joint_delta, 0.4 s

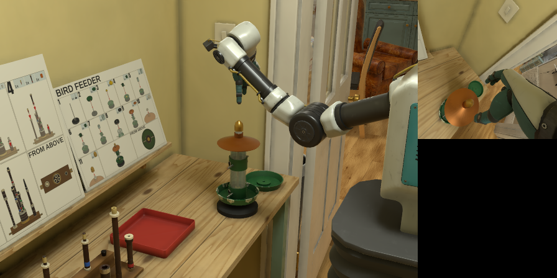R joints 57 13 72 -26 -107 48, 575 -432 1149, 0 0 -100, 33 -94 0, 81, tips 15 -2 124, 24 92 126, 6 96 125, -10 40 66, -22 39 60. Torso joints 414. Base. Camera -52 1034 1623, 42 -83 -36, -89 -45 0

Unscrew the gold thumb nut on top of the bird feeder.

R504478430441492631465t500519500i500483500m500481500r500500500l500500500 B500500500
